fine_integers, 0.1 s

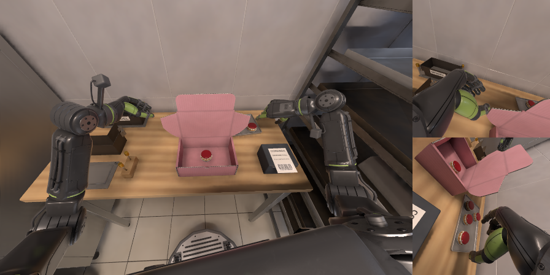R 502 -371 142, 48 -9 -87, 34 93 10, 48, tips 15 4 124, 15 90 125, 6 44 74, -10 40 66, -21 39 59. L 547 118 230, 25 -73 -64, -95 -33 0, 28, tips 15 -25 124, 21 -69 125, 4 -68 125, -12 -69 122, -28 -71 109. Base. Head -11 49. Camera 100 -16 555, 65 -12 -75, -19 -98 0
50231,-37128,14227,4899,25809,96,4844,1460,350,12397,1499,9028,12548,626,4360,7407,-952,3988,6553,-2137,3856,5944,54677,11833,23017,20121,-14336,9411,2837,1484,-2509,12440,2096,-6853,12514,410,-6840,12485,-1244,-6872,12165,-2750,-7123,10909,0,0,0,-1891,8495

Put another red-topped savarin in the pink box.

55340,-35525,12609,3635,25504,657,4861,1465,361,12400,1500,8977,12549,627,4362,7417,-956,3925,6520,-2100,3855,5883,54639,11836,23061,20109,-14336,9417,2857,1505,-2578,12479,2093,-6871,12518,412,-6857,12491,-1248,-6927,12170,-2742,-7108,10908,-10,-4,0,-1870,8481
